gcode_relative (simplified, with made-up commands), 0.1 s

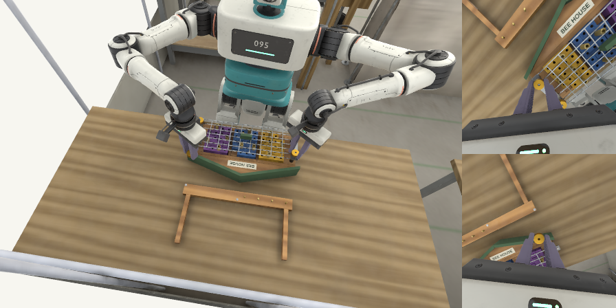R 493 -152 144, 1 0 -100, -47 -88 -1, 26. L 376 205 112, 0 -1 -100, -52 -86 0, 26. Base. Camera 882 58 878, -49 -9 -87, -24 97 4

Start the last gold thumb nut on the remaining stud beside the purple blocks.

T1 G91 G1 X-14.2 Y-2.5 Z0.5 A0.0 B0.0 C9.3 S0.3
T2 G91 G1 X0.5 Y-0.5 Z-0.1 A0.1 B-0.2 C-11.9 S0.2
